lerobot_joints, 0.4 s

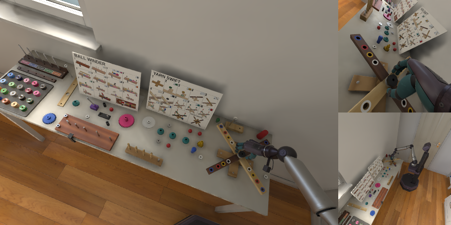R joints 47 49 66 87 -14 49 -58, 578 61 114, 0 0 -100, 38 92 0, 48, tips 15 15 125, 24 77 126, 6 79 126, -10 41 66, -21 39 59. Torso joints 516. Base. Camera 120 439 1058, 50 9 -86, 33 -94 10
{"j1.pos": 46.7, "j2.pos": 49.4, "j3.pos": 66.0, "j4.pos": 87.4, "j5.pos": -13.8, "j6.pos": 49.4, "j7.pos": -58.4, "grip.pos": 50, "thumb_x.pos": 14.7, "thumb_y.pos": 15.2, "thumb_z.pos": 124.5, "index_x.pos": 23.9, "index_y.pos": 77.3, "index_z.pos": 125.6, "middle_x.pos": 6.3, "middle_y.pos": 79.1, "middle_z.pos": 125.7, "ring_x.pos": -9.7, "ring_y.pos": 40.6, "ring_z.pos": 65.6, "little_x.pos": -21.2, "little_y.pos": 38.9, "little_z.pos": 59.3, "t1.pos": 515.7, "forward.pos": 0.0, "left.pos": 0.0, "turn_left.pos": 0.0}

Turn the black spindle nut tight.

{"j1.pos": 46.6, "j2.pos": 49.5, "j3.pos": 66.1, "j4.pos": 87.2, "j5.pos": -13.8, "j6.pos": 49.5, "j7.pos": -58.5, "grip.pos": 39, "thumb_x.pos": 14.8, "thumb_y.pos": 20.4, "thumb_z.pos": 124.3, "index_x.pos": 23.9, "index_y.pos": 71.7, "index_z.pos": 125.6, "middle_x.pos": 6.2, "middle_y.pos": 73.6, "middle_z.pos": 125.3, "ring_x.pos": -9.7, "ring_y.pos": 40.3, "ring_z.pos": 65.2, "little_x.pos": -21.0, "little_y.pos": 38.6, "little_z.pos": 59.4, "t1.pos": 515.7, "forward.pos": -0.1, "left.pos": -0.1, "turn_left.pos": 0.0}
